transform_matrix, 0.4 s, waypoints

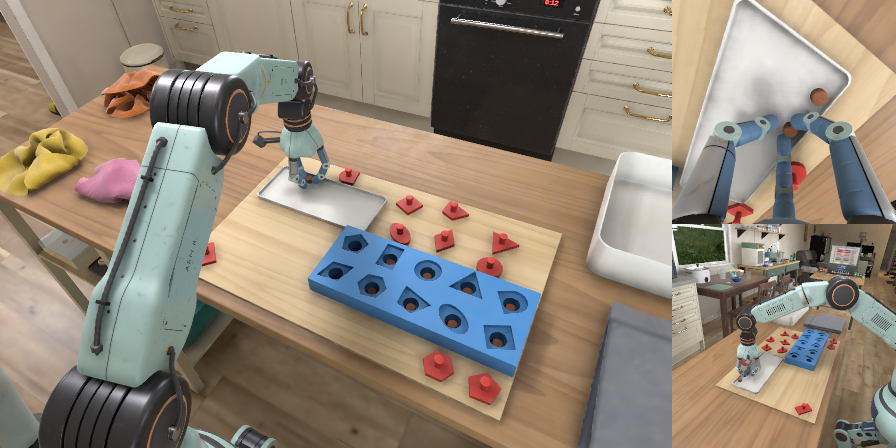R 581 174 829, 0 0 -100, 100 2 0, 19, tips 0 -16 147, 15 9 147, -15 9 146. Base. Camera -78 -353 1526, 57 40 -71, 50 -86 -8
matrix: -0.023 1.000 -0.001 0.581 1.000 0.023 0.002 0.174 0.002 -0.001 -1.000 0.829; gripper: 0.019; thumb: 0.000 -0.016 0.147; index: 0.015 0.009 0.147; middle: -0.015 0.009 0.146
base: 0.000 0.000 0.000

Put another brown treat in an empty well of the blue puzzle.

matrix: -0.023 1.000 -0.001 0.562 1.000 0.023 0.002 0.157 0.002 -0.001 -1.000 0.844; gripper: 0.017; index: 0.014 0.007 0.146; middle: -0.014 0.009 0.146
